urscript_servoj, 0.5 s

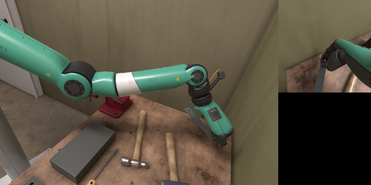R joints -40 52 51 -20 -75 84, 765 516 1012, 9 45 -89, 83 -53 -18, 0, tips 21 48 153, 34 65 154, 9 68 154. Camera 761 -14 1454, -48 68 -55, 78 62 8
servoj([-0.6998, 0.9050, 0.8956, -0.3578, -1.3074, 1.4603])
rq_move(255)
set_thumb([0.021, 0.048, 0.153])
set_index([0.034, 0.065, 0.154])
set_middle([0.009, 0.068, 0.154])

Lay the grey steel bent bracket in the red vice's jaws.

servoj([-0.6938, 0.8867, 0.9597, -0.3205, -1.3489, 1.4220])
set_thumb([0.024, 0.072, 0.144])
set_index([0.031, 0.053, 0.150])
set_middle([0.008, 0.059, 0.149])
